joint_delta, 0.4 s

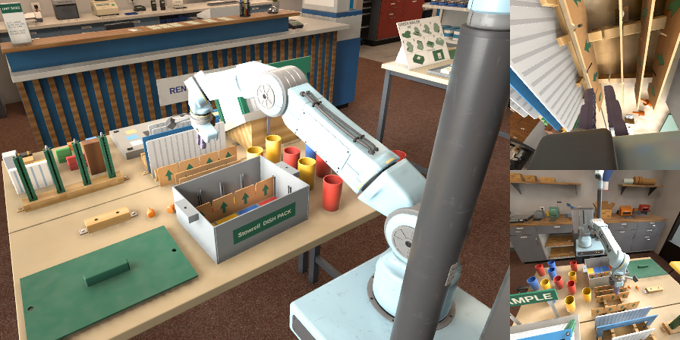R joints -10 60 1 48 -22 67 82, 789 120 145, 26 0 -97, -97 -2 -26, 13. Torso joints 512. Base. Camera -241 535 661, 75 -44 -50, -53 -85 -3

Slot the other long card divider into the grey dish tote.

R501576495400502493501500
